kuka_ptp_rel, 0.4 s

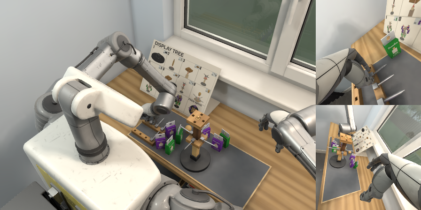R joints 50 77 -47 129 80 -56 13, 569 -244 353, 0 0 -100, 64 77 0, 82, tips 11 2 134, 26 99 135, 7 100 135, -11 43 71. L joints 82 38 -126 79 -101 68 -23, 566 317 53, 1 1 -100, 0 -100 -1, 10, tips 15 -32 134, 16 -68 135, 7 -47 80, -11 -44 72. Torso joints 862. Base. Camera -141 -380 1192, 51 47 -72, 63 -77 -5

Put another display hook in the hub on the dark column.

L: PTP_REL {A1 -0.48, A2 -0.35, A3 0.04, A4 -0.62, A5 -0.11, A6 -0.17, A7 -0.04}
L: GRIP(10.0)
